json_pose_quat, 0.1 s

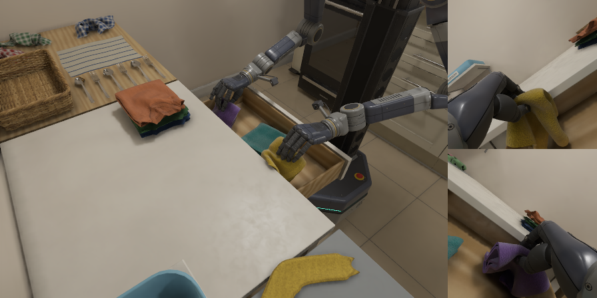R 542 -147 758, 63 9 -77, 77 10 64, 4, tips 15 33 124, 21 52 126, 3 52 127, -13 48 122, -28 83 110. L 557 183 804, 71 -10 -70, -69 9 -72, 3, tips 16 -36 125, 21 -55 127, 1 -53 126, -12 -44 120, -27 -48 109. Base. Camera 1031 567 1415, -40 -58 -71, -82 57 0
{"right": {"position": [0.542, -0.147, 0.758], "rotation": [0.221, 0.620, 0.709, 0.255], "gripper": 0.004, "thumb": [0.015, 0.033, 0.124], "index": [0.021, 0.052, 0.126], "middle": [0.003, 0.052, 0.127], "ring": [-0.013, 0.048, 0.122], "little": [-0.028, 0.083, 0.110]}, "left": {"position": [0.557, 0.183, 0.804], "rotation": [0.255, -0.604, 0.695, -0.296], "gripper": 0.003, "thumb": [0.016, -0.036, 0.125], "index": [0.021, -0.055, 0.127], "middle": [0.001, -0.053, 0.126], "ring": [-0.012, -0.044, 0.120], "little": [-0.027, -0.048, 0.109]}, "base": [0.000, 0.000, 0.000]}

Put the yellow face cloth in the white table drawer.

{"right": {"position": [0.526, -0.147, 0.744], "rotation": [0.199, 0.627, 0.718, 0.227], "gripper": 0.000, "thumb": [0.021, 0.079, 0.098], "index": [0.018, 0.022, 0.110], "middle": [0.005, 0.035, 0.118], "ring": [-0.013, 0.047, 0.122]}, "left": {"position": [0.553, 0.183, 0.805], "gripper": 0.000, "thumb": [0.021, -0.082, 0.097], "index": [0.018, -0.025, 0.112], "middle": [0.005, -0.039, 0.119], "ring": [-0.011, -0.042, 0.118]}}
